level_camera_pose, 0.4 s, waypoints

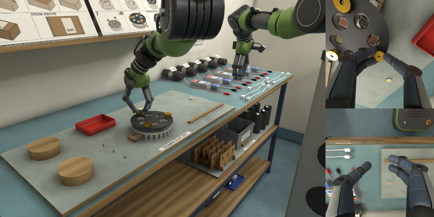R 328 269 1042, 0 100 0, -58 0 -81, 36, tips 0 -27 146, 12 26 147, -12 26 147. L -84 348 844, 3 100 0, -96 3 29, 14, tips 0 16 144, 12 -14 146, -12 -15 146. Base. Camera 425, 0 38 93, 100 0 0
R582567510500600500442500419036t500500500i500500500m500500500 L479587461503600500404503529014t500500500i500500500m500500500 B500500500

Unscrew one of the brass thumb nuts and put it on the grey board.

L479587461501600502434502425000t500485494i500512496m500514495
